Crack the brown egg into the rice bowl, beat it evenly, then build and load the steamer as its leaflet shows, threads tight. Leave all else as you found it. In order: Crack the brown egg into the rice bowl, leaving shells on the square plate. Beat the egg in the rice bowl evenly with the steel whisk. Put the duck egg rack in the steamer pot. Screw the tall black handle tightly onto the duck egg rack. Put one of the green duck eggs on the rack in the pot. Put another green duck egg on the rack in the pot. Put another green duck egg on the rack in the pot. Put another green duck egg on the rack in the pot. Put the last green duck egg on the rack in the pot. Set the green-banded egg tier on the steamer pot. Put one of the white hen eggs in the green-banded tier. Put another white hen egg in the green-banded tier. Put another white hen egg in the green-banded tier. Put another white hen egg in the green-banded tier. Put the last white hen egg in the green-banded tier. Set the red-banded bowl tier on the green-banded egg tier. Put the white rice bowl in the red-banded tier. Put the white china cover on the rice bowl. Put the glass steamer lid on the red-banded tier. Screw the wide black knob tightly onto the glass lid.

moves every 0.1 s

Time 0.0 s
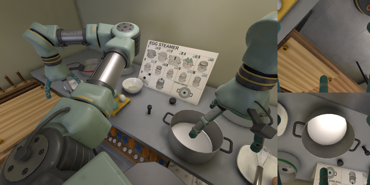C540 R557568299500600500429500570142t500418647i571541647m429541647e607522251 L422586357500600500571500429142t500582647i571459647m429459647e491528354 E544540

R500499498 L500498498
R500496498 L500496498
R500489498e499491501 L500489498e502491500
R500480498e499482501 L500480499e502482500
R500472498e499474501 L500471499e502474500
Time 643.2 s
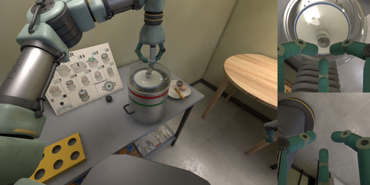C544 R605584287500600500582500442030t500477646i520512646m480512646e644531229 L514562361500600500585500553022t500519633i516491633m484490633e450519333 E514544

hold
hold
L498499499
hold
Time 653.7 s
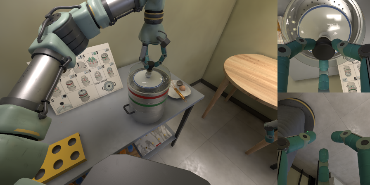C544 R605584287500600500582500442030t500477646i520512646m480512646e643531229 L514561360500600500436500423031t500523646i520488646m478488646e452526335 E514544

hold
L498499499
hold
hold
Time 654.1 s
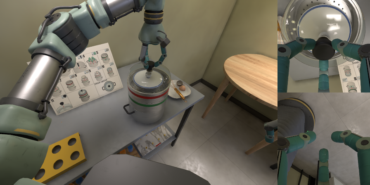C544 R605584287500600500582500442030t500477646i520512646m480512646e643530229 L514561360500600500436499423031t500523646i520488646m478488646e452526335 E514544

L498500499
L498502499
L498503499500509500500
L498503499500526500500
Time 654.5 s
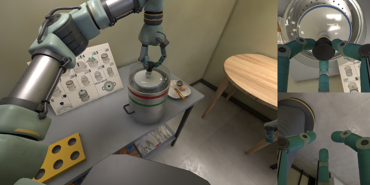C544 R605584287500600500582500442030t500477646i520512646m480512646e643531229 L514562360500600500432500426031t500523646i520488646m478488646e451526335 E514544

L498503499500543500500t500481491i477513487m525516485
L498503500500552499500t500478490i474514485m528518483
L498502500500555499500t500476488i472516482m531519480
L498502500500555500500t500475487i471517481m532520479
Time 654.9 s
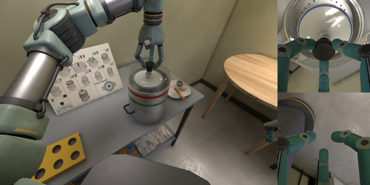C544 R605584287500600500582500442030t500477646i520512646m480512646e644531230 L513562360500600500403500477031t500523646i520488646m478488646e450524335 E514544

L498502500500555500500
L498502500500555500500
L498502500500555500500
L498502500500555500500
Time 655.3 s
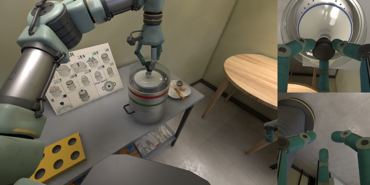C544 R605584287500600500582500442030t500477646i520512646m480512646e643531230 L513562360500600500406500534031t500523646i520489645m478488646e450520334 E514544

L499502500500554500500
L499502500499554500500
L499502500499555500500
L499502500500555500500
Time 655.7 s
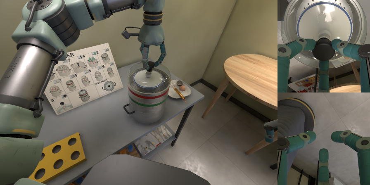C544 R605584287500600500582500442030t500477646i520512646m480512646e644531229 L513562361500600500453500588031t500523646i520488645m478488646e450517333 E514544

L499502499500555500500
L499502499500555500500
L499502499500555500500
L499502499500555500500
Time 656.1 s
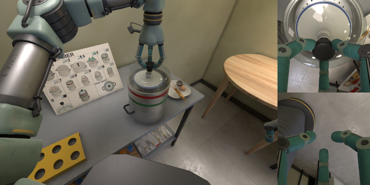C544 R605584287500600500582500442030t500477646i520512646m480512646e644531229 L513562361500600500516500599031t500523646i520488645m478488646e450515331 E514544

L499502499500555500500
L499502499500555500500
L499502498500555500500
L499502498500555500500
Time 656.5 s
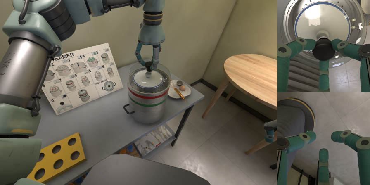C544 R605584287500600500582500442030t500477646i520512646m480512646e644531229 L513562361500600501573499568031t500523646i520489645m478488646e449513331 E514544

L499502498500555500500
L499502498499555500500t499475487m532519479
L499502498500555500500
L499502498500555500500
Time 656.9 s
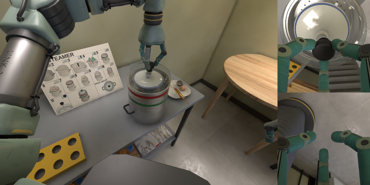C544 R605584287500600500582500442030t500477646i520512646m480512646e643531229 L514562361500600500600500510031t500523646i520488645m478488646e450511330 E514544

L499502498500555500500
L498502498500555500500
L498502498500555500500
L498502498500555500500
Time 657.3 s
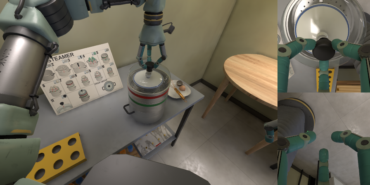C544 R605584287500600500582500442030t500477646i520512646m480512646e643530229 L514562360500600500585500447031t500523646i520489645m478488646e450509329 E514544

L498502498500554500500
L498502499500554500500
L498502499500555500500
L498502499500555500500
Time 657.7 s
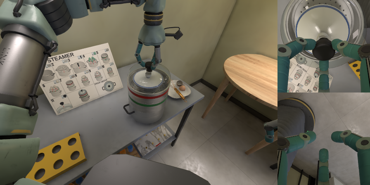C544 R605584287500600500582500442030t500477646i520512646m480512646e643530229 L514562360500600500543500410031t500523646i520489645m478488646e450508329 E514544

L498502499500555500500
L498502499500545500500
L498502499500528500500
hold
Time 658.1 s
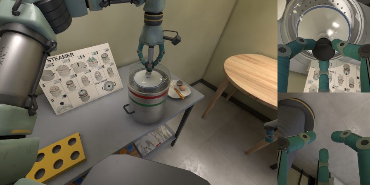C544 R605584287500600500582500442030t500477646i520512646m480512646e643530230 L514562360500600500490500401031t500523646i520489645m478488646e450507328 E514544

hold
hold
L498499499t499481491i478514487m526515485
Lt500493498i492505497m509505497
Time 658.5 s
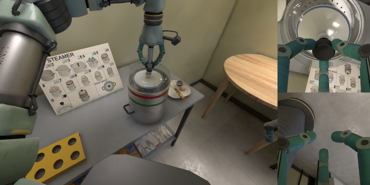C544 R605584287500600500582500442030t500477646i520512646m480512646e643530229 L514562360500600500487500401031t500523646i520489646m478488646e450507328 E514544

Lt500501500i501500500m499500500
Lt500502500i501499500m498499500
Lt500503500i502498500m497499500
Lt500504500i503498500m497498500
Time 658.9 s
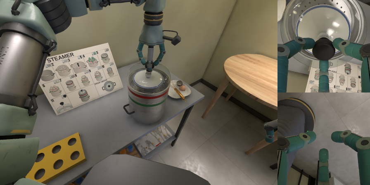C544 R605584287500600500582500442030t500477646i520512646m480512646e643530229 L514562360500600500487500401037t500526646i522487646m475486646e450507328 E514544

Lt500506500i506496500m495497500
L499499499m497498500
hold
hold
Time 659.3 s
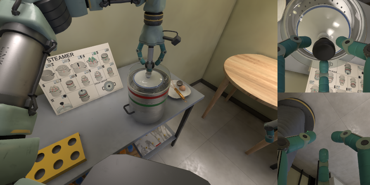C544 R605584287500600500582500442030t500477646i520512646m480512646e643530229 L514562360500600500487500401048t500532646i528484646m472484646e450507328 E514544

Lt500501500
L498497500
L498496500500496500500
L498496501500478500500
L498497500500456500500
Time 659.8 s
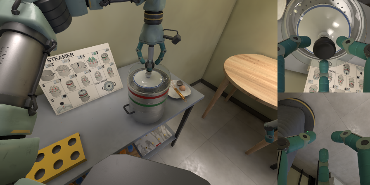C544 R605584287500600500582500442030t500477646i520512646m480512646e643531229 L514562360500600500494500400048t500532646i528484646m472484646e450507328 E514544

L498498499500440500500
L499499499500435500500
L499499499500434500500
L499499499500434500500
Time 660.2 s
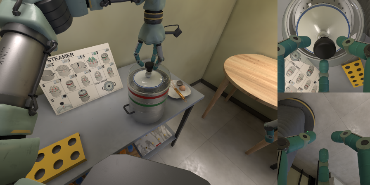C544 R605584287500600500582500442030t500477646i520512646m480512646e643530229 L514561360500600500555500417048t500532646i528483646m472484646e451508328 E514544

L498499499500433500500
L498499499500433500500
L498499499500433500500
L498499499500434500500
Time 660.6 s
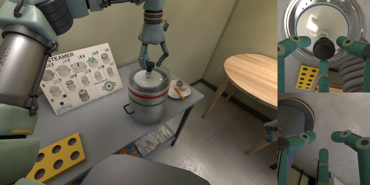C544 R605584287500600500582500442030t500477646i520512646m480512646e643530229 L514561361500600500600500492048t500532646i528483646m472484646e450509329 E514544

L498499499500434500500
L498499499500434501500e503508504
L498499499500433501500
L498499500500433500500
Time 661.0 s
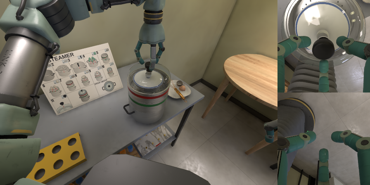C544 R605584287500600500582500442030t500477646i520512646m480512646e643530229 L513561361500600500582500558048t500532646i528483646m472484646e450511330 E514544

L498499500500433500500
L498499499500434500500
L498499498500434501500
L498499498500434500500
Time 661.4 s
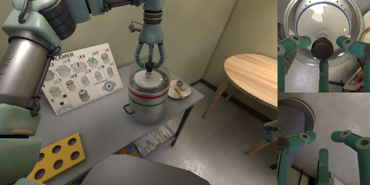C544 R605584287500600500582500442030t500477646i520512646m480512646e644531229 L513562361500600500505500600048t500532646i528483646m472484646e450512330 E514544

L498499498500433500500
L498499499500433500500
L498499499500433500500
L499499498500434500500
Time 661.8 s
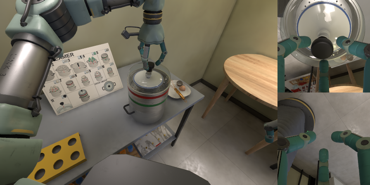C544 R605584287500600500582500442030t500477646i520512646m480512646e644531229 L513562361500600500431500573048t500532646i528483646m472484646e449514331 E514544

L499499498500434500500
L499499498500437500500e504511504
L498499499500455500500
hold
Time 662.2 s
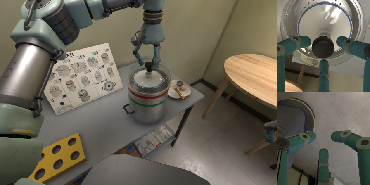C544 R605584287500600500582500442030t500477646i520512646m480512646e643531229 L513561360500600500400500508048t500532646i528483646m472484646e449517332 E514544

L498499499500494500500
hold
hold
Lt500496500i498502500m504502500
L499498499i497502500
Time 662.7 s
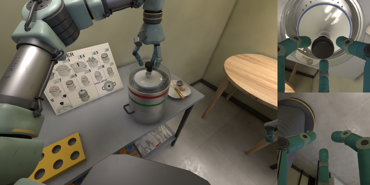C544 R605584287500600500582500442030t500477646i520512646m480512646e643530229 L513561360500600500400500502046t500531646i527484646m473485646e449517332 E514544

Lt500496500m504502500
Lt500496500i497502500m504502500
Lt500496500i497502500m504502500
Lt500496500i497502500m504502500
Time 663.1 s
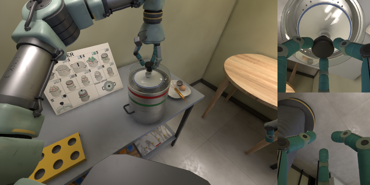C544 R605584287500600500582500442030t500477646i520512646m480512646e643530229 L513561360500600500400500502037t500526646i524486646m477487647e450517332 E514544

Lt500496500i497502500m504502500
L498500499t500501500i501499500m502501500
L498501499t500491496i488507495m512507494
L499503499t500481491i476514487m524514486
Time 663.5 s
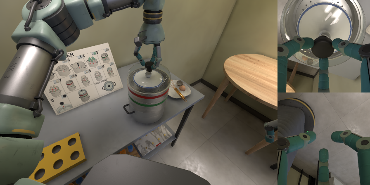C544 R605584287500600500582500442030t500477646i520512646m480512646e643530229 L513561361500600500400500502033t500524646i523487646m480489646e450517332 E514544

L499503499t500477489i471517483m528516482
Lt500481491i476514486m524514485
Lt500478489i473516484m527515483
Lt500476488i471518482m530517480
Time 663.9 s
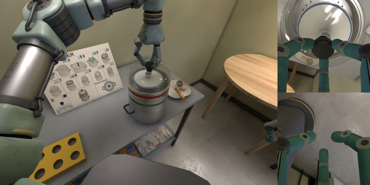C544 R605584287500600500582500442030t500477646i520512646m480512646e644530229 L513562361500600500400500502031t500523645i522487645m481489646e450518333 E514544

L498502499500503500500t500475487i469518480m531517479
L498503499500518500500
L498502499500536500500
L499502499500550500500i470519480
